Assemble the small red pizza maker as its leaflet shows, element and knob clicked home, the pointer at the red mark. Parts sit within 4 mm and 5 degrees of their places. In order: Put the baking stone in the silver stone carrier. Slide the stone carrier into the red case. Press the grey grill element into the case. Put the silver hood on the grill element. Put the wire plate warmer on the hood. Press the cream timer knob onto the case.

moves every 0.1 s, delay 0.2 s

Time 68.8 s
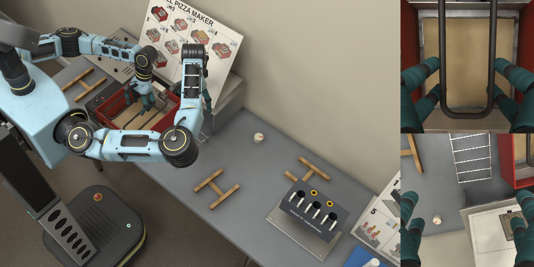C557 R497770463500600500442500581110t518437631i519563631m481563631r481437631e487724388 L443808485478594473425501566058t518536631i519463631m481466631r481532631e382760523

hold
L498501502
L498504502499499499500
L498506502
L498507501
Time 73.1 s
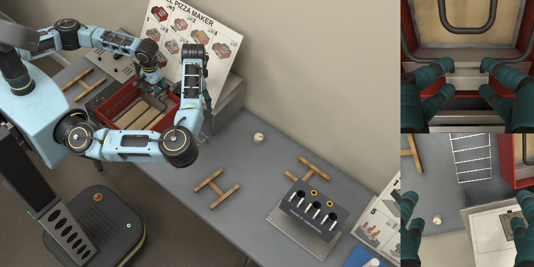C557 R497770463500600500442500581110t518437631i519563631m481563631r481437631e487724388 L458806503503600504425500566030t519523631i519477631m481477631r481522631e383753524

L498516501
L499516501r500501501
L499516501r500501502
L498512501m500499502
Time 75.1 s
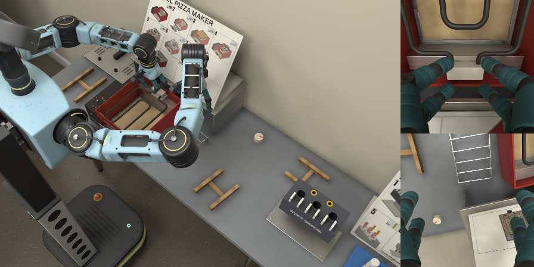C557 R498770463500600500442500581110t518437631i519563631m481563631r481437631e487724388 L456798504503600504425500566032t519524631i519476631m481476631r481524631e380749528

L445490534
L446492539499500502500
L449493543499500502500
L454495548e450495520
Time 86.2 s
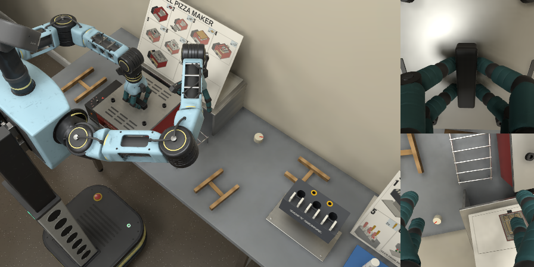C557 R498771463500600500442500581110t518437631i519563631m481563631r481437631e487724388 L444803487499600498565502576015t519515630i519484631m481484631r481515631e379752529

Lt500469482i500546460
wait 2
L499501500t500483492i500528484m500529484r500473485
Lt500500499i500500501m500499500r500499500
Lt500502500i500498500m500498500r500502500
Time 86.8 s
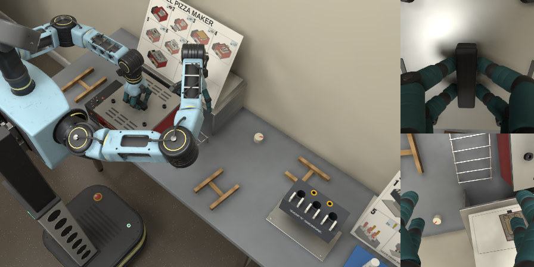C557 R497770463500600500442500581110t518437631i519563631m481563631r481437631e487724388 L444804487499600498565502576015t519515630i519484631m481484631r481515631e379752528

Lt500504500i500496500m500496500r500504500
Lt500508501i500492500m500492500r500509500
Lt500510501i500492500m500492500r500510500
Lt500507500m500492499r500511500
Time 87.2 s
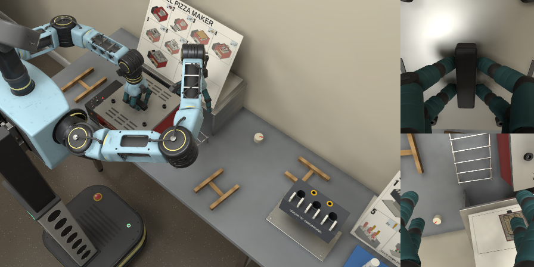C557 R497770463500600500442500581110t518437631i519563631m481563631r481437631e487724388 L444804487499600498565502576022t519518630i519480631m481480631r481517631e379752528

L498501500t500505501i500498500m500497500r500509500
Lt500503501m500500499
Lt500503501
R498502500500497500500 L498495500t500498500i500506499m500505499r500495500
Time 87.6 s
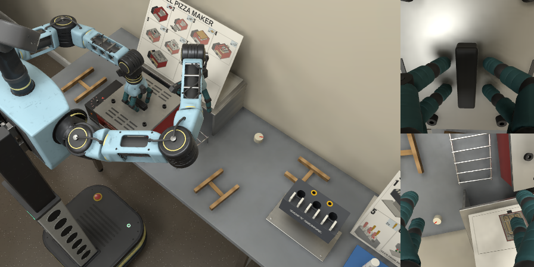C557 R497770463500600500442500581110t518437631i519563631m481563631r481437631e487724388 L444804486499600498565502576035t519525631i519474631m481473631r481529631e379752528

R497507500500492500500 L498486500t500493498i500513496m500511497r500487497
R495515499500485500500 L496476503500499500500t500488496i500518494m500517495r500480495
R492523498500477500500 L491470507500498500500t500502501i500496501m500498501r500500501
R491528497500472500500 L481473516500495500500t500506502r500506502e484488516
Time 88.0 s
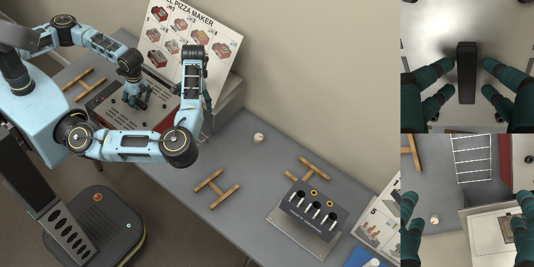C557 R497773463500600500435500576110t518437631i519563631m481563631r481437631e487725387 L443800487499600498565502576020t519519629i519483629m481482629r481520629e379750529

R490530497500470500500 L469482528500491500500m500489503e470492525
R491530497500469500500 L460491537500488500500i500494501
R490530498500469500500 L455495542500486500500
R491530498500469500500 L454496543500486501500
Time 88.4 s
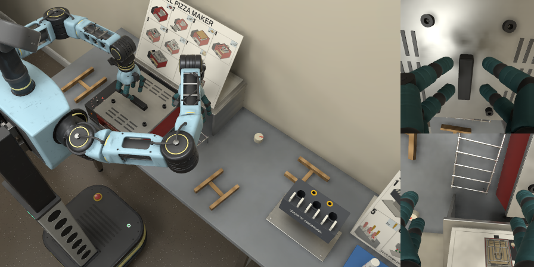C557 R494784462500600500412500548110t518437631i519563631m481563631r481437631e487729386 L435793495500600498558501582033t519525631i519475631m481476631r481525631e370747537

R491531497500469500500 L454496542501486501500
R492531496500469499500 L453497542501486501500
R491531496500469500500e501507502 L453497542501486501500
R491531497500469500500e501505502 L453497543500486502500
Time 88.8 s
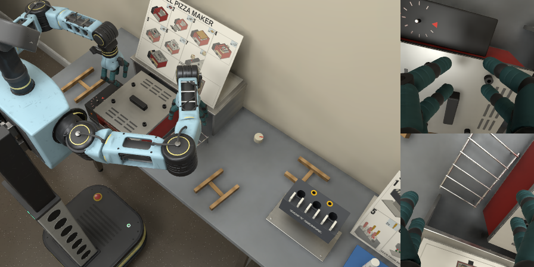C557 R492794462500600500401500515110t518437631i519563631m481563631r481437631e487732385 L421791509501600499545501589034t519525631i519475631m481475631r481525631e355748544

R491530497501468500500e501506504 L453497543500486502500
R491531497501468500500e501508504 L454497543500486501500
R491530497501469500500e501507504 L454497543500486501500
R492530497500470499500 L454497543501486501500
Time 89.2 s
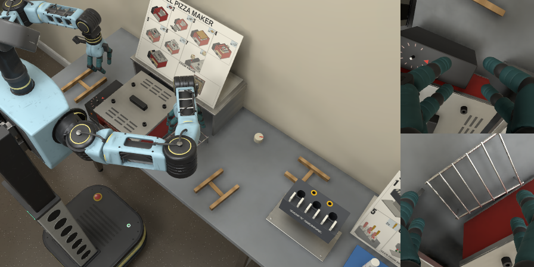C557 R489807461500600500404500471110t518437631i519563631m481563631r481437631e488735386 L402790526501600499526501596034t519525631i519475631m481475631r481525631e329746548

R492528497500471499500 L453496543501486501500
R493525497500475500500 L454496541501486501500
R495518498500482500500 L457496539500486501500
R497511498501489500500 L464497533501489501500
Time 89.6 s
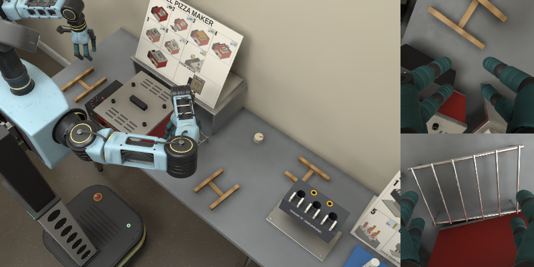C557 R486817460500600499421500439110t518437631i519563631m481563631r481437631e488737387 L386789541501600499509500600034t519525631i519475631m481475631r481525631e310744544

L473498525501492501500
L483499515501495501500
R499500499500500500500
hold
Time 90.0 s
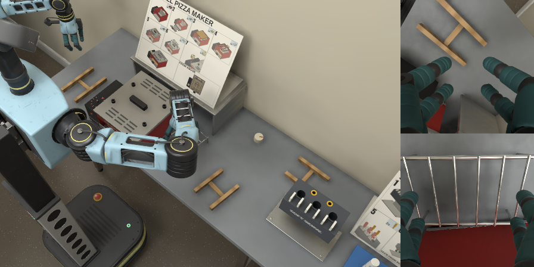C557 R486820460500600500428500431110t518437631i519563631m481563631r481437631e488738388 L376788552500600500498500600034t519525631i519475631m481475631r481525631e300742540

hold
hold
hold
hold
L500499498
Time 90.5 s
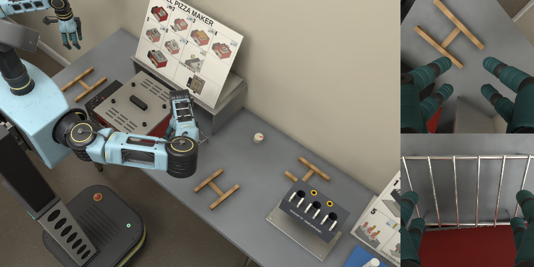C557 R485820460500600500428500431110t518437631i519563631m481563631r481437631e488738388 L375788552500600500497500600034t519525631i519475631m481475631r481525631e300742540

hold
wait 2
R500505499
R501512499
R501519498
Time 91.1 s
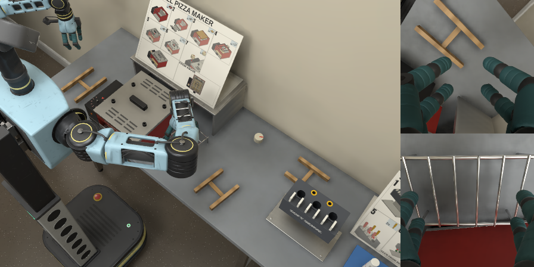C557 R485820460500600500427500431110t518437631i519563631m481563631r481437631e488739388 L375788552500600500497500600034t519525631i519475631m481475631r481525631e300742540

R501522499
R500520499
R500515499
hold
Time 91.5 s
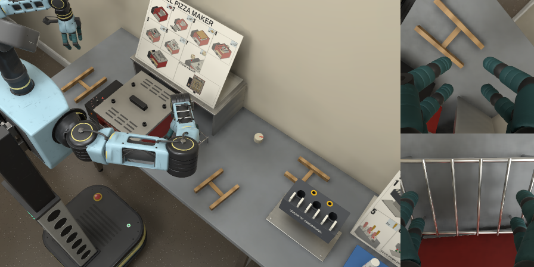C557 R486827459500600500427500431110t518437631i519563631m481563631r481437631e489741390 L375788552500600500497500600034t519525631i519475631m481475631r481525631e300742540

L499500499
hold
R499500499t500505500i500495500m500496500r500505500
hold
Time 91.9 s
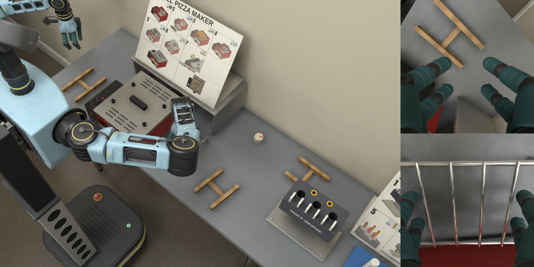C557 R486830459500600500427500431110t518437631i519563631m481563631r481437631e489742390 L375788552500600500497500600034t519525631i519475631m481475631r481525631e300742540

Ri500495500m500496500r500505500
Rt500504500i500495500m500496500r500505500
Rm500496500
Rt500506501i500491502m500491502r500509502
Rt500521502i500467501m500468502r500532501
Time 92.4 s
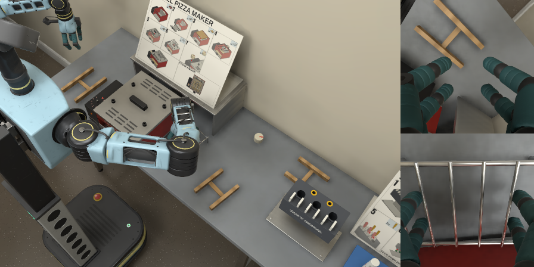C557 R486830459500600500427500431096t518444631i519556631m481557632r481444631e489742390 L375788552500600500497500600034t519525631i519475631m481475631r481525631e300742540

Rt500534500i500448495m500449496r500552495
R500498499t500531500i500452496m500453497r500548496
R500493499t500527500i500457497m500458498r500543497
R500484499t500523501i500462499m500463500r500537499
R499470500t500520501i500466500m500467500r500533499
R499460500t500518502i500470501m500471502r500529501e499486492 Le502500501
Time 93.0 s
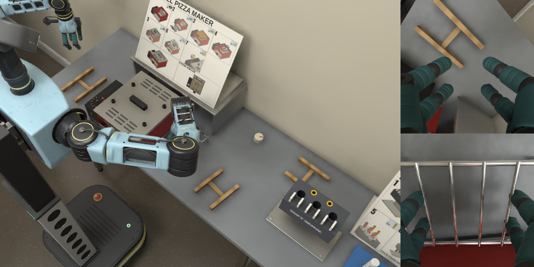C557 R486828459500600500427500431093t518446631i519555632m481555632r481446632e489741390 L376788552500600500497500600034t519525631i519475631m481475631r481525631e300742540

R499462499t500516502i500472501m500473502r500527501
R499471499t500515502i500474502m500475502r500525501
R499483499
Rt500517502i500471501m500472502r500528501
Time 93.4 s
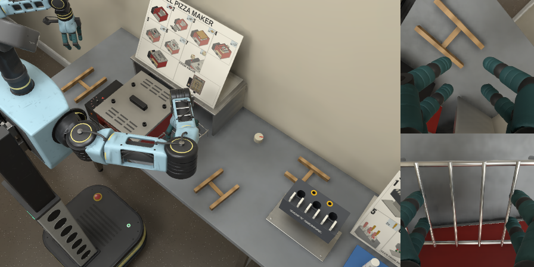C557 R486816459500600500427500431094t518445632i519555632m481556632r481445632e488737386 L375788552500600500497500600034t519525631i519475631m481475631r481525631e300742540

Rt500518501i500468500m500470501r500530500
Rt500519501r500531500
Ri500467500m500469501
R500498499t500518502i500469501m500470501r500530501
R501490496500503500500t500517502i500471501m500472501r500528501
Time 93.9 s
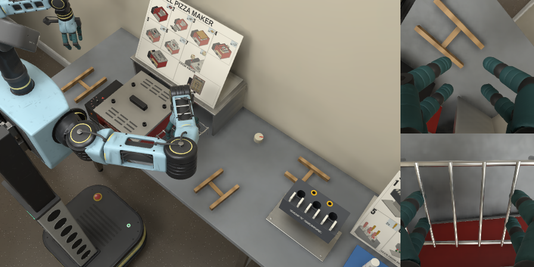C557 R486814459500600500427500431094t518446631i519556632m481556632r481446632e488737386 L376788552500600500497500600034t519525631i519475631m481475631r481525631e300742540

R503479492500507500500t500516502i500472502m500473502r500527501
R504464487500513500500i500472501
R504452484500518500500t500517502i500470501m500472502r500528501
R501448487500522500500t500519501i500468500m500470501r500530500
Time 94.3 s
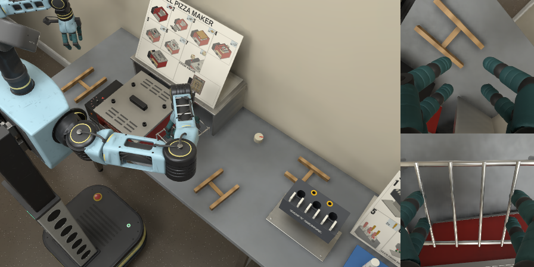C557 R487808457500600500422500437094t518445632i519556632m481556632r481446632e487736382 L376788552500600500497500600034t519525631i519475631m481475631r481525631e300742540

R495451494499524500500i500467500m500469501r500531500
R483460503499527501500t500520501i500466500m500468501r500532500
R470467511499529501500t500519502i500468501m500469501r500531500e503485514
R458475517500530501500t500518502i500469501m500471501r500529501
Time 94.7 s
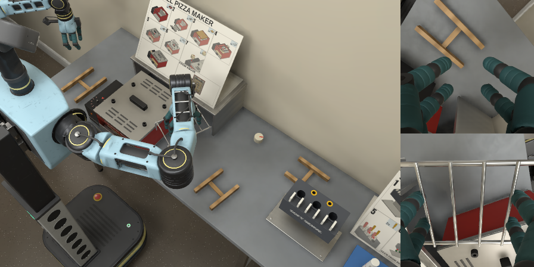C557 R486790454500600500407500462094t518446631i519556632m481556632r481446632e485733378 L375788552500600500497500600034t519525631i519475631m481475631r481525631e300742540

R451481521500531500500t500517502i500471501m500472501r500528501
R448486524500531500500
R447489527500531501500t500518502i500469501m500471502r500529501
R449492530500531501500t500519501i500468500m500470501r500530500e503481547
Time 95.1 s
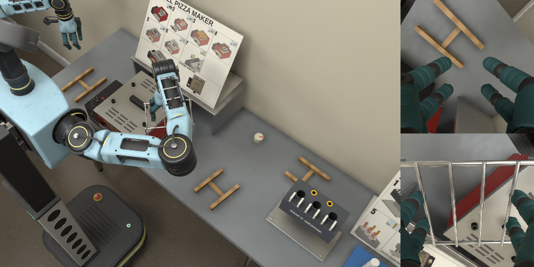C557 R473784461501600500400501495094t518446632i519556632m481556632r481446632e486729384 L375788552500600500497500600034t519525631i519475631m481475631r481525631e300742540

R452495532501531501500e499481551
R456497536501531501500t500520501i500466500m500468501r500532500e496483552
R461499538501530501500i500467501m500469501r500531500e492486553
R469501536501527501500t500518501i500469500m500471501r500530500e490490548
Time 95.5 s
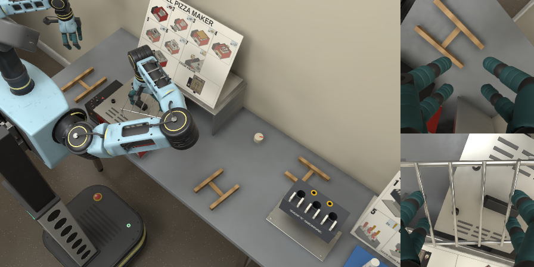C557 R453781473501600500407501538094t518446631i519556632m481556632r481446632e487720405 L375788552500600500497500600034t519525631i519475631m481475631r481525631e300742540

R477505532501522501500t500517502i500470501m500472501r500528501e490495540
R485514522501515501500i500471501m500473501r500527501e494502527
R492522512501508501500t500516502i500472502m500474502r500526501e498508516
R497524504i500472501e500510509
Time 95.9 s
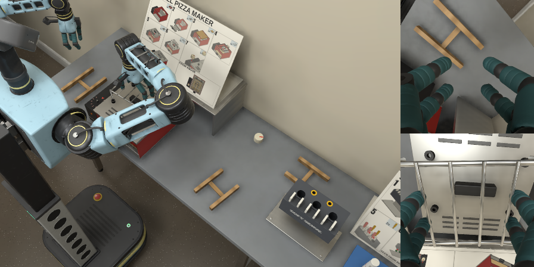C557 R445782485500600500421500561094t518446631i519556632m481556632r481446632e484718418 L375788552500600500497500600034t519525631i519475631m481475631r481525631e300742540

R499521500501501500500t500518502i500470501m500472502r500528501e501509505
R499513499t500519501i500468500m500470501r500530500e501505502
R499506498
Ri500467500m500469501r500531500
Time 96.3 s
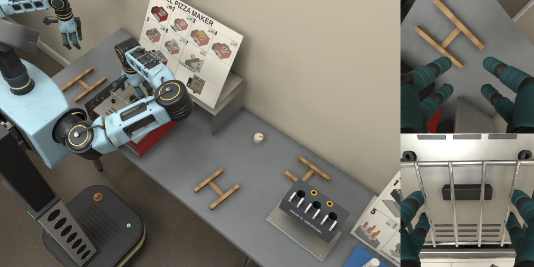C557 R444790487500600500424500565094t518446632i519556632m481556632r481446632e484721423 L375788552500600500497500600034t519525631i519475631m481475631r481525631e300742540

Ri500468500m500470501r500530500
Rt500518502i500470501m500472501r500528501
Rt500517502i500471501m500473501r500527501
Rt500516502i500472501m500474502r500526501
hold
R501499498t500517502i500470501m500472502r500528501
Rt500518502i500469501m500471502r500529501
